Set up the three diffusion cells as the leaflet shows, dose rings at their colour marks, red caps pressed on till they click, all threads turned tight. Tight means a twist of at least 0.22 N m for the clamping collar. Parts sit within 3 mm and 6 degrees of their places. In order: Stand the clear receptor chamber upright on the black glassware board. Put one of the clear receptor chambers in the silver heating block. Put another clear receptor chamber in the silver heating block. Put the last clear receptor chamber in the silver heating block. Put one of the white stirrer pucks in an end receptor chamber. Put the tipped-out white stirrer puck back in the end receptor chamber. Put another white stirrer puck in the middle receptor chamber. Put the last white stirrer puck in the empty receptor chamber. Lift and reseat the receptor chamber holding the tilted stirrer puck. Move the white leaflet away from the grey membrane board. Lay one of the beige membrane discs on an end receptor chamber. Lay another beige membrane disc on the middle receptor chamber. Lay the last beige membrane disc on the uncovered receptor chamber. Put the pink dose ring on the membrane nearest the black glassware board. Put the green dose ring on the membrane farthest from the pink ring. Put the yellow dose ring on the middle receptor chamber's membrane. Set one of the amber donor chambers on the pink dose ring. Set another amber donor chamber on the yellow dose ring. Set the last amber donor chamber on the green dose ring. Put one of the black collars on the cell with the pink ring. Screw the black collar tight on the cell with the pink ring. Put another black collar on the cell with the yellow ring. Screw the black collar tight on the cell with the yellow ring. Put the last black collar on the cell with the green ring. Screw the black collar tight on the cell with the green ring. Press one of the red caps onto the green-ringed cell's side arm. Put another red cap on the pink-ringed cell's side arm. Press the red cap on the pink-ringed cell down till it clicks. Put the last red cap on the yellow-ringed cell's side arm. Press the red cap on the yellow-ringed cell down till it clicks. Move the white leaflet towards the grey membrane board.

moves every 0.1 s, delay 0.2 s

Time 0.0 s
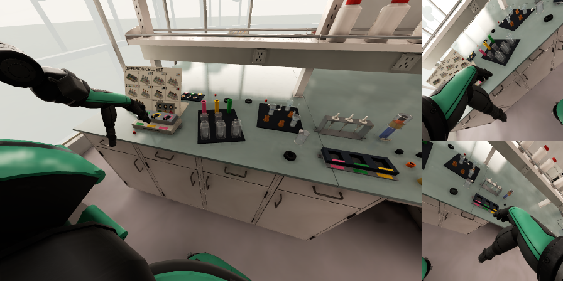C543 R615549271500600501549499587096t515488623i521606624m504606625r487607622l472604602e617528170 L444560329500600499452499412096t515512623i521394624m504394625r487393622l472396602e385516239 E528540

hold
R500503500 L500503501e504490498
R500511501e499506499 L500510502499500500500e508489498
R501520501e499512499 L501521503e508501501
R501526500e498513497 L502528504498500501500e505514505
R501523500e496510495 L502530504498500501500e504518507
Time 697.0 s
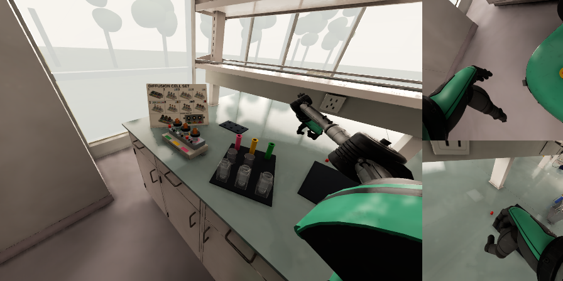C533 R635585405512593535595500467013t518528606i517567608m506543575r490540566l479539560e596546311 L424727204493598481546486412096t515512623i521394624m504394625r487393622l472396602e462601164 E468528

R547533498508498498500i500499500
R548535494509498498500
R547533487510497497500
R545529481511497497500
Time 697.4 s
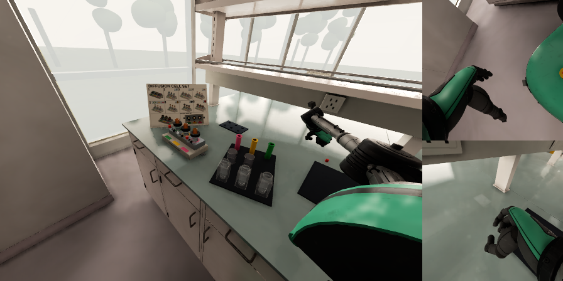C533 R652596405514588546596500471013t518528606i517567608m506543575r490540566l479539560e600548307 L424727204493598481546486412096t515512623i521394624m504394625r487393622l472396602e462601164 E468528

R537521480510497498500
R526514482509498498500
R514508488506499498500
R507505494503499499500
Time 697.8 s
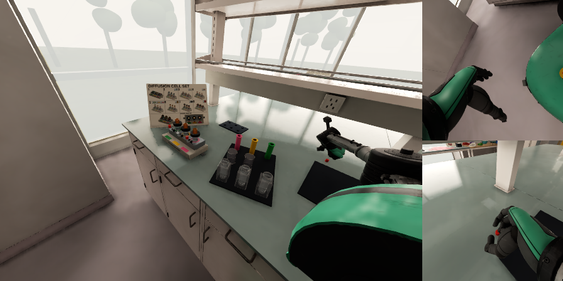C533 R669606399515580559597500475012t518528606i517567608m506543575r490540566l479539560e607545300 L424727204493598481546486412096t515512623i521394624m504394625r487393622l472396602e462601164 E468528

hold
hold
hold
hold
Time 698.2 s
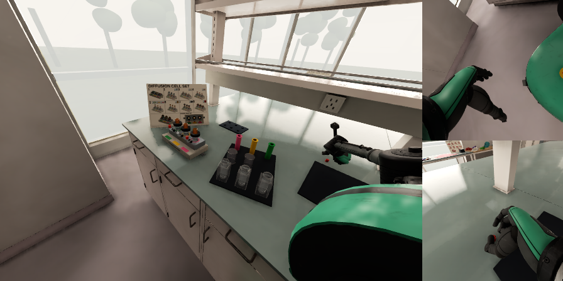C533 R671608397515577562597500476012t518528606i517567608m506543575r490540566l479539560e608544299 L424727204493598481546486412096t515512623i521394624m504394625r487393622l472396602e462601164 E468528

hold
R495500501
R491500502
R491499502
R494499501
hold
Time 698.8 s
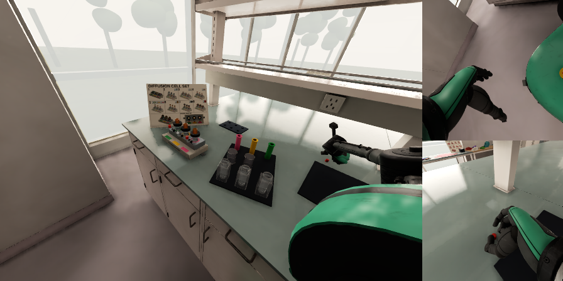C533 R669608397515577562597500476012t518528606i517567608m506543575r490540566l479539560e608543299 L424727204493598481546486412096t515512623i521394624m504394625r487393622l472396602e462601164 E468528

R499500500
hold
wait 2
R505503499
R509508499501500500500
